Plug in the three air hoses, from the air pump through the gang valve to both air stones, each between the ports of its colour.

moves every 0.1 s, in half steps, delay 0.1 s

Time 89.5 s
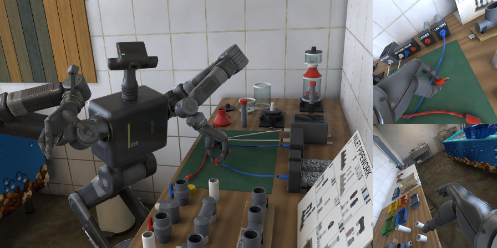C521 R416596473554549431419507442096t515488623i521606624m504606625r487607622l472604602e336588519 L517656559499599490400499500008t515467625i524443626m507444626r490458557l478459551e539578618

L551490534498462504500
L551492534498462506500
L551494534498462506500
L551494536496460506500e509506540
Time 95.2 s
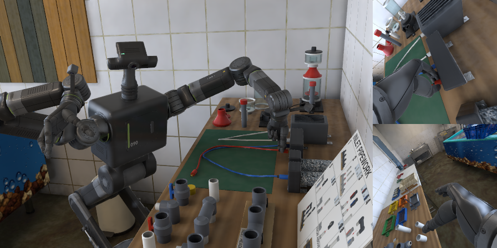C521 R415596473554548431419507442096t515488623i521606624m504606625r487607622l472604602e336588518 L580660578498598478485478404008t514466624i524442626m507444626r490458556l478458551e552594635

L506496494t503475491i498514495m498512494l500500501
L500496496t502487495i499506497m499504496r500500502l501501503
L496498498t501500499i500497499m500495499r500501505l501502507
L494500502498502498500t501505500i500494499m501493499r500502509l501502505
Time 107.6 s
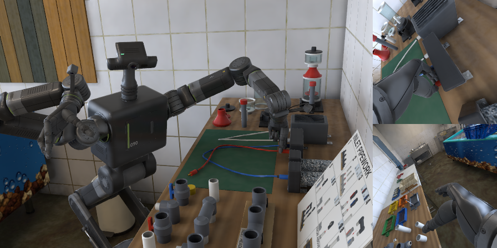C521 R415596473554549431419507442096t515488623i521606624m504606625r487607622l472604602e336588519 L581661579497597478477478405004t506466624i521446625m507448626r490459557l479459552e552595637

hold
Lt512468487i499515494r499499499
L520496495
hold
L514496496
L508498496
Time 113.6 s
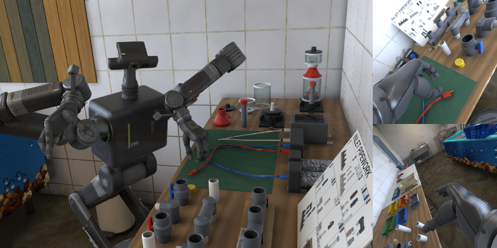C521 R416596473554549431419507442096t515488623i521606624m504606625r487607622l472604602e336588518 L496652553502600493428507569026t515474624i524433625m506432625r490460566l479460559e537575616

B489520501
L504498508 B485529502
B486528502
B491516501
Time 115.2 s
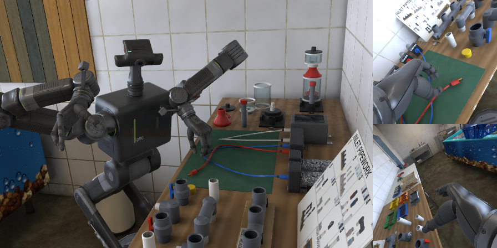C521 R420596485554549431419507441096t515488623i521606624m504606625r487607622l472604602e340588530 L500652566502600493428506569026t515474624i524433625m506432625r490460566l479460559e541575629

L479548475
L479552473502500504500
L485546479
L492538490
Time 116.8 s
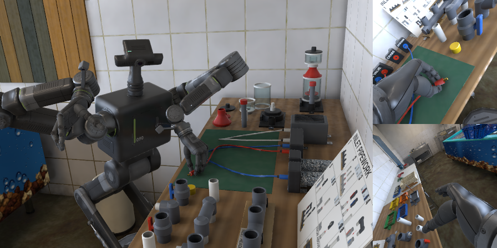C521 R420596485554549431419507441096t515488623i521606624m504606625r487607622l472604602e340588530 L495668560499600494427503568012t516470625i524442626m507442626r490460566l479460559e539584612

Lt502472489i497513495m499511494
Lr500500497
Li497514495m500512495r500500497l501499498
Lt503474490l501499498
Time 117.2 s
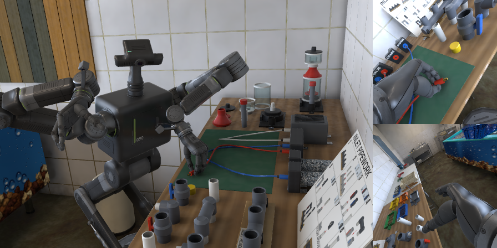C521 R420596485554549431419507441096t515488623i521606624m504606625r487607622l472604602e340588530 L495668560498600494427503569009t515467624i524443626m506443625r490460562l478460556e539584612

Lr500500497l501499498
Lt503473489r500499497l500500498
L502488500e496488506
L502468500i496514494m498513494r500499497l500500498e493476518
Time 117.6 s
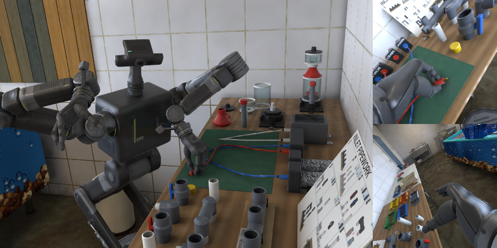C521 R420596485554549431419507441096t515488623i521606624m504606625r487607622l472604602e340588530 L495668560498600494427503568009t515467624i524443626m507444625r490460559l479459554e539584612

L508458500498492502500t502476491i497513495m498511495l500499498
L520464503496480502500t502480493i498511496m498510496r500499498
L534474503494470504500i498511496l500499499
L542480503492464506500r500499499
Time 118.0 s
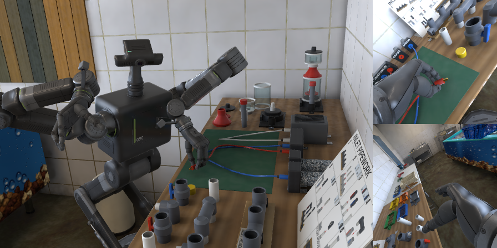C521 R420596485554549431419507441096t515488623i521606624m504606625r487607622l472604602e340588530 L498662560498600492422503562009t515467624i525443626m506443626r490459557l478459552e539580616

L544484501492462506500r499498499
L544484501492460506500
L542484501492460508500
L544486503492460508500
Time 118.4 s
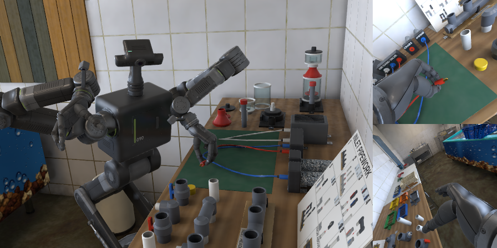C521 R420596485554549431419507441096t515488623i521606624m504606625r487607622l472604602e340588530 L507658559496599485407502536009t515467624i524443626m505444626r490457556l478458551e541580621

L544486503492460508500e507498518
L544488503492460510500e505498518
L544486501492460510500
L544488501494462510500
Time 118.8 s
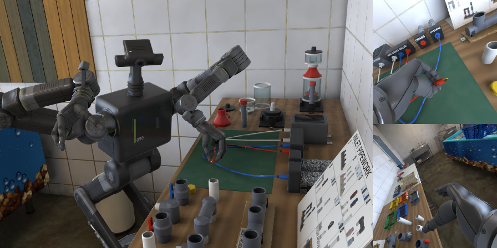C521 R420596485554549432419507441096t515488623i521606624m504606625r487607622l472604602e340588530 L515656559495598479401497512009t515467624i524443626m505444626r490457556l478458551e542580624

L544490501494462510500
L544494503492462512500
L544498503492462514500
L546498503494462514500
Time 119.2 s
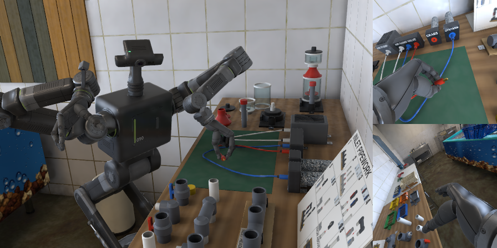C521 R420596485554549431419507441096t515488623i521606624m504606625r487607622l472604602e340588530 L524654559493596472402488483009t515467624i524443626m505444626r490457556l478458551e546582629

L546500501494462514500
L546500501494462514500
L546502501494462514500
L546502503493462516500e511512516
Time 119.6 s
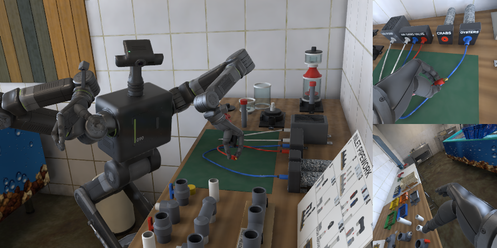C521 R420596485554549431419507441096t515488623i521606624m504606625r487607622l472604602e340589530 L532655559492594467410479462009t515467624i524443626m505444626r490457556l478458551e548585631

L546502503493462516500e511512516
L546500503493464518500e511514516
L546502501493464518500
L546502501493464518500
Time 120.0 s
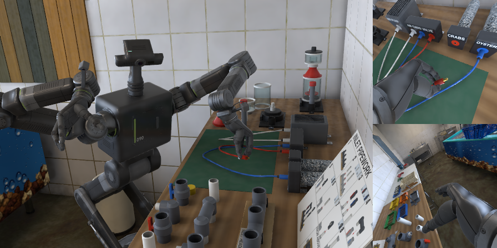C521 R420596485554549431419507441096t515488623i521606624m504606625r487607622l472604602e340588530 L541655559491591461426467442009t515467624i524443626m505444626r490457556l478458551e551587634

L544502501493464518500
L542502501493464520500
L542506499493464520500
L540510497493464520500
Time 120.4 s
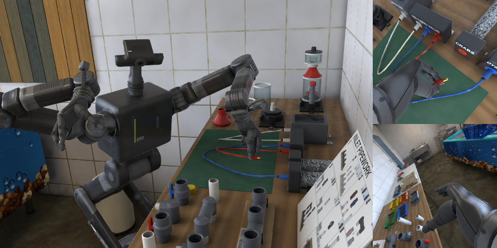C521 R421596485554549432419507441096t515488623i521606624m504606625r487607622l472604602e340588530 L550656558490588454448456427009t515467624i524443626m505444626r490457556l478458551e553591637

L538514495493466522500
L536514493493466522500
L536514493495468522500
L540514493495472520500
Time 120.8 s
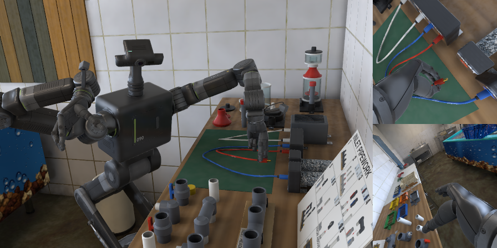C521 R421596485554549432419507441096t515488623i521606624m504606625r487607622l472604602e340588530 L557659556489585448473447419009t515467624i524443626m505444626r490457556l478458551e555596638

L542512493498480514500
L546508491498488506500
L536502491
L518500497
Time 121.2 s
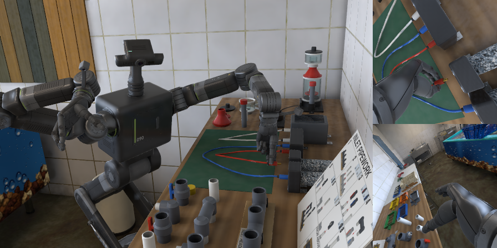C521 R421596485554549431419507441096t515488623i521606624m504606625r487607622l472604602e340588530 L566661554488583445488444418009t515467624i524443626m505444626r490457556l478458551e556600636

L504498500
hold
L500498502500500500500
hold
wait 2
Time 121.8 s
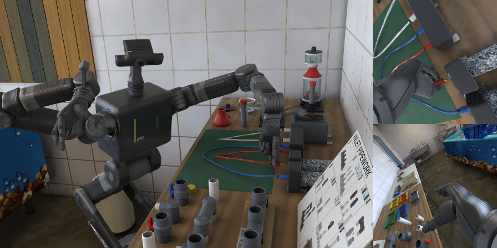C521 R421596485554549431419507441096t515488623i521606624m504606625r487607622l472604602e340588530 L568661554488583445488444418009t515467624i524443626m505444626r490457556l478458551e556601635

hold
L498496504
L496496504e500492500
Le498492500
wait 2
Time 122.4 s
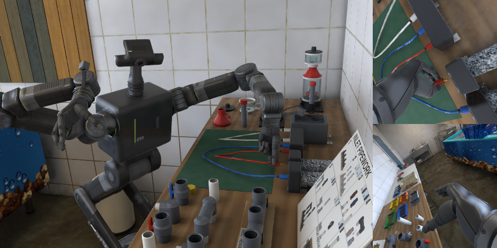C521 R421596485554549431419507441096t515488623i521606624m504606625r487607622l472604602e340588530 L567661554488583445488444418009t515467624i524443626m505444626r490457556l478458551e556600635

L510498500500498502500
L518498499500496502500
L526498497
L528498495
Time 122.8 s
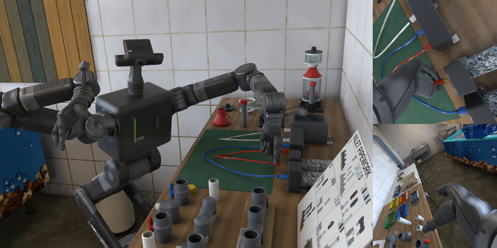C521 R421596485554549431419507441096t515488623i521606624m504606625r487607622l472604602e340588530 L569661554488583445489444418009t515467624i524443626m505444626r490457556l478458551e556600634

L528498495
L524496495
L518496497t503479493i498512496m500510495
Lt503476492i497514495m500512494
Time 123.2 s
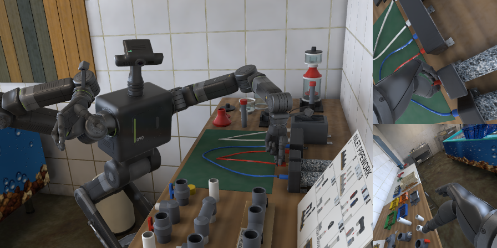C521 R420596485554549431419507441096t515488623i521606624m504606625r487607622l472604602e340588530 L574661553488583446490445417009t514467624i524443626m505443626r490457556l478458551e556602632

Lt504474490i497515494m500513493
Lt504473490i497516494m500514493
Lt504473489
Lt504476491i497514495m501513494r500500501
L504498500t503486495i497506497m501506496l501502502
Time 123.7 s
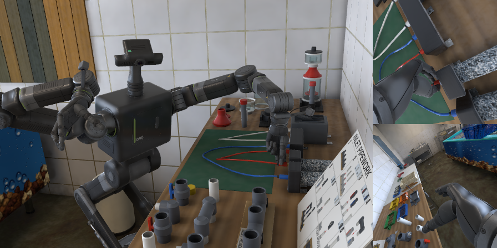C521 R420596485554549431419507441096t515488623i521606624m504606625r487607622l472604602e340588530 L574661553488583446490445417008t513466624i525443626m504443626r490457556l478458551e556602632

L498498500498500498500t502498499i499498498m501497498r500502505l501502506
L492500500498504496500t501503500i500495499m501495499r500503509l501502507
L484502503498508494500t501503500i499495499m501495499
L476502507498512492500t501504500l500501503
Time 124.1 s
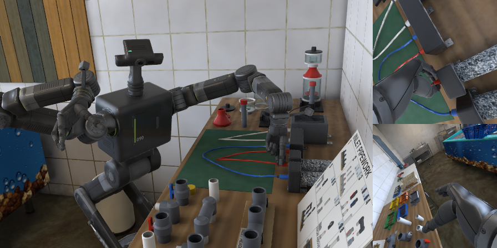C521 R421596485554549431419507441096t515488623i521606624m504606625r487607622l472604602e340588530 L573661552488583445489444418012t515467624i525439625m506439625r490459561l479460556e556602632

L478500507498510492500t500502500m500499500r500500502
L488498506498506496500i500500501l500500501
L496498502t500499500i500501500
Lt500499500
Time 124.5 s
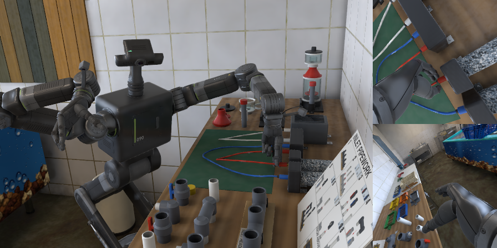C521 R421596485554549431419507441096t515488623i521606624m504606625r487607622l472604602e340588530 L570662553489583445481444419018t515470624i523436625m506437625r490460566l478461559e556601635

hold
Lt500498500i500503500m500502500
L500498504t500496500i500504500m500504500
L502498506t500496500m500504500
Lt500496500i500499500m500505500
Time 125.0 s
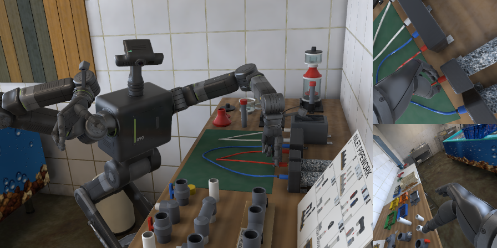C521 R421596485554549432419507441096t515488623i521606624m504606625r487607622l472604602e340588530 L570662553488583445481444419014t515468624i523439625m506439625r490460566l478461560e556601635

L502498502t500496500m500505500
L502498502t500496500m500505500
L502498502t500496500m500505500
L502498502t500501500m500505500
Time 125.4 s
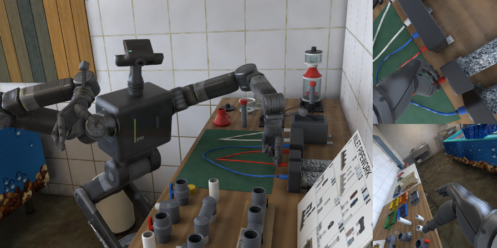C521 R421596485554549431419507441096t515488623i521606624m504606625r487607622l472604602e340588530 L570662553488583445481444419008t515464624i523438625m506444625r490460566l478461560e556601635

Lm500506500
Lm500507499
Lm500507499
Lt501486496i499505498m499506496r500500499l501500499
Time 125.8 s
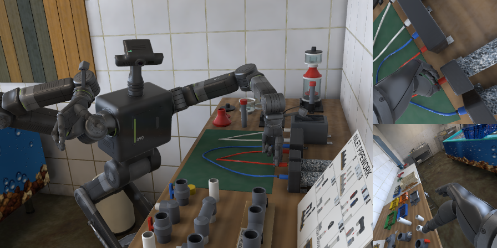C521 R421596485554549431419507441096t515488623i521606624m504606625r487607622l472604602e340588530 L570662553488583445481444419009t515467625i523438625m507448627r490460566l478461560e556601635

Lt503475491i499511496m498510493r500500497l501500497
Lt504466485i498515494m498514490
Li498511496r500500497
Li498511496r500500497l501499497
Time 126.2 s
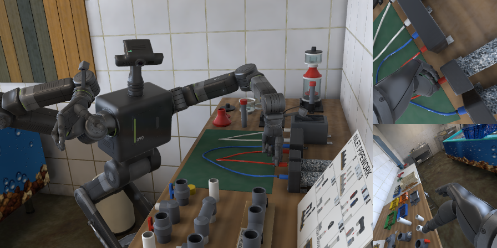C521 R420596485554549431419507441096t515488623i521606624m504606625r487607622l472604602e340588530 L570662553488583445481444419004t514464624i523442624m505448626r490460564l479461557e556601635

hold
Lr500500497
L504498502r500499497l500500498
L506496502l500500498
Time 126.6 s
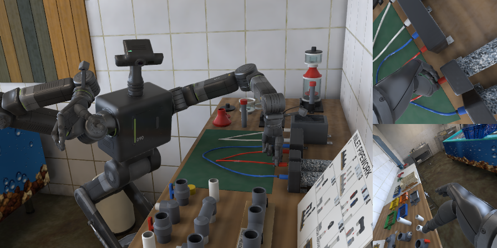C521 R420596485554549431419507441096t515488623i521606624m504606625r487607622l472604602e340588530 L570662553488583445481444419003t514463624i523442624m506448626r490460560l479460554e556601635

L510496500r500499497l500500498
L516496499l500499498
L520498499r500499498
L526498497
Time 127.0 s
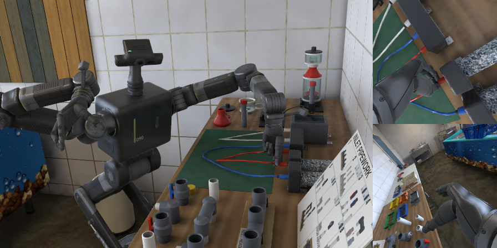C521 R420596485554549431419507441096t515488623i521606624m504606625r487607622l472604602e340588530 L571661553488583446481444419003t514463624i523442624m505448626r490459557l479460552e556601634

L528498497r500499499l500499499
L532500497r499498499
L532500497
L530502497
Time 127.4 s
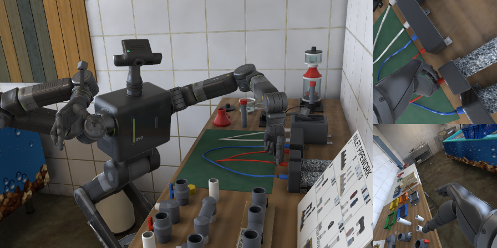C521 R419596485554548431419508441096t515488623i521606624m504606625r487607622l472604602e340588530 L572661553487583446480444420003t514463624i523442624m505448626r490458556l478458551e556601634

hold
L526500499
hold
hold
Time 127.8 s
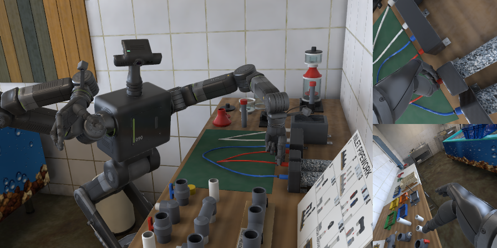C521 R420596485554548431419508441096t515488623i521606624m504606625r487607622l472604602e340588530 L572661553487583446480444419003t513463624i523442624m505448626r489457556l478458551e556602633

L516500501
L506502502
L498502504
L492502506t505471487
Lt503481492i499504498m500506495r500501502l500501501
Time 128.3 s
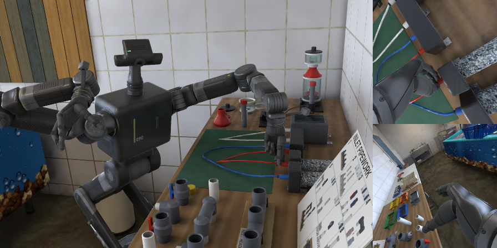C521 R420596485554549431419507441096t515488623i521606624m504606625r487607622l472604602e341588530 L572661553488583445481444420003t514463624i523442624m505448626r489457556l478458551e556601634

Lt502501499i500492501m501490499r500502506l501503503
L500500502t501515500i501484501m501479499r501503507l501503508
L500498504t501519500i501484501m501479500r500502508
L498488512t500518501
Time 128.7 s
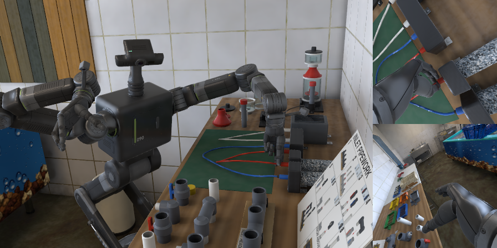C521 R421596484554549432419507441096t515488623i521606624m504606625r487607622l472604602e340588530 L572662553489583445481444419013t515466624i523436625m506439625r490459561l478461554e557601635

L491474522t500508500i500496500m500495500r500500502
L483464527t500501500r500500501l500500501e497478530
L471458529i500501500e495472528
L451448524500500498500
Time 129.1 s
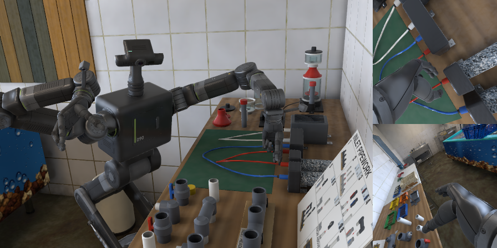C521 R421596485554549432419507441096t515488623i521606624m504606625r487607622l472604602e340588530 L570658556489583445481444419041t515482624i524425625m507425625r490460565l479461559e556599638

L435438522500498494500
L423430518500496490500
L422424513499494484500
L420426511499494480500
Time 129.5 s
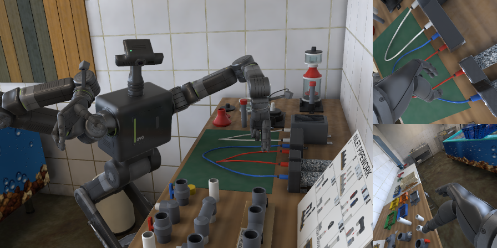C521 R421596485554549431419507441096t515488623i521606624m504606625r487607622l472604602e340588530 L559646560493583445480445419040t515481624i524426625m507425625r490460566l478461559e554592643

L420434509499494480500
L430454510499496484500e472454493
L444472506498496488500
L470490505500498494500
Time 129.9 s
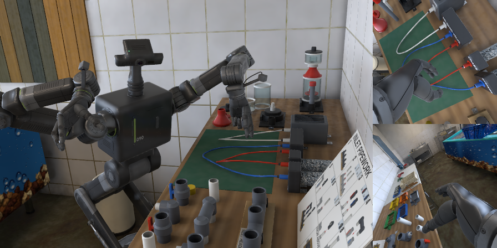C521 R420596485554549431419507441096t515488623i521606624m504606625r487607622l472604602e340588530 L544634562506582444476446419040t515481624i524426625m507425625r490460566l478461559e549582643

L490496504
L500498502
hold
hold
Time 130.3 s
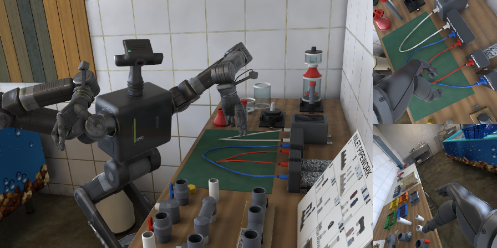C521 R420596485554549431419507441096t515488623i521606624m504606625r487607622l472604602e340588530 L540632563509582444475447419040t515481624i524426625m507425625r490460566l478461559e547579642

hold
hold
L502500502
hold
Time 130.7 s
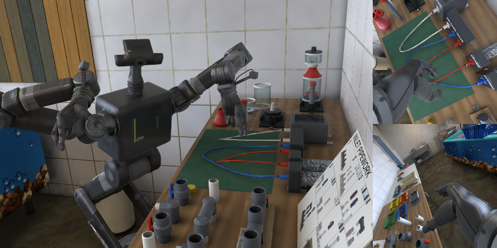C521 R420596485554549431419507441096t515488623i521606624m504606625r487607622l472604602e340588530 L540632562509582444475447419040t515481624i524426625m507425625r490460566l478461559e547579642

hold
hold
hold
hold
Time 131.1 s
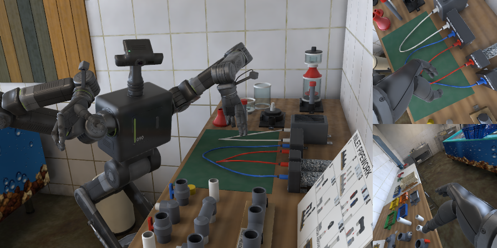C521 R420596485554549431419507441096t515488623i521606624m504606625r487607622l472604602e340588530 L540633562509582444475447419040t515481624i524426625m507425625r490460566l478461559e547580642

done
